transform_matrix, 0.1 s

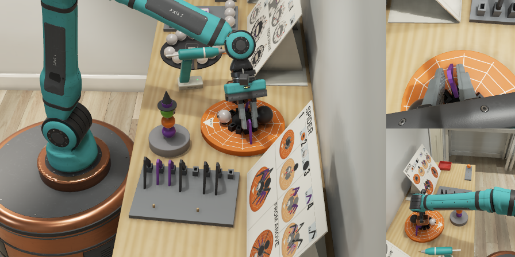R 700 -191 875, 20 -52 -83, -93 -36 0, 20. Camera 798 -1572 2042, -14 75 -65, 99 16 -3
matrix: 0.302 -0.932 0.199 0.700 -0.773 -0.362 -0.521 -0.191 0.558 0.003 -0.830 0.875; gripper: 0.020

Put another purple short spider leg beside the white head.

matrix: 0.300 -0.932 0.202 0.699 -0.774 -0.362 -0.520 -0.188 0.558 0.000 -0.830 0.882
